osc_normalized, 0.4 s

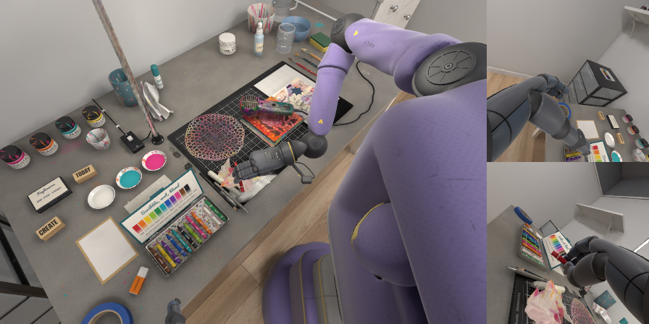R 391 -272 84, 60 4 -80, 76 30 58, 2, tips 20 52 96, 26 69 108, 7 69 108. L 514 95 329, 59 -67 -45, -62 -73 28, 83, tips 17 11 104, 26 -92 107, 7 -92 107. Camera 405 68 713, -1 -53 -85, -100 -1 2

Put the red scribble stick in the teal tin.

[0.259, 0.213, -0.069, -0.050, 0.233, 0.356, 1.00, 0.000, 0.000, 0.000, 0.000, 0.000, 0.000, 0.000, 0.000, 0.000, 0.000, 0.000, 0.000, 0.000, 0.000, 0.000, -1.00, 0.000, 0.000, 0.000, 0.000, 0.000, 0.000, 0.000, 0.000, 0.000]
